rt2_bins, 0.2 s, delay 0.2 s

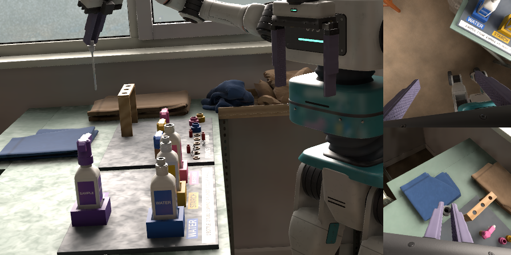R 400 -706 361, 8 -55 -83, -99 -15 0, 17. L 361 187 333, 0 0 -100, 0 -100 0, 128. Base. Camera 1236 1092 610, -53 -80 -27, -82 57 -6

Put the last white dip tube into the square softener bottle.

0 142 163 130 128 128 128 231 128 128 128 128 128 128 0 128 128 128
